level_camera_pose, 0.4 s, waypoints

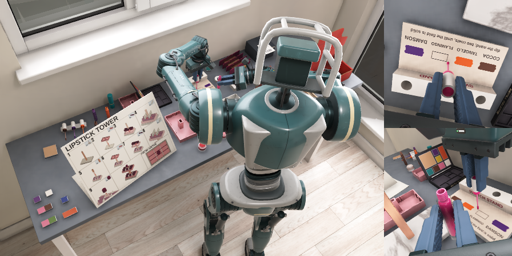R 162 1228 1210, -96 29 4, 4 0 100, 16. L 57 1269 1273, 0 100 -1, -83 -1 -56, 16. Base. Camera 1366, 2 80 60, 100 -2 0
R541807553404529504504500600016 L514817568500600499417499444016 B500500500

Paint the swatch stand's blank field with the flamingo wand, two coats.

R540807553404529504504500600000 L516818570500600500416500445000
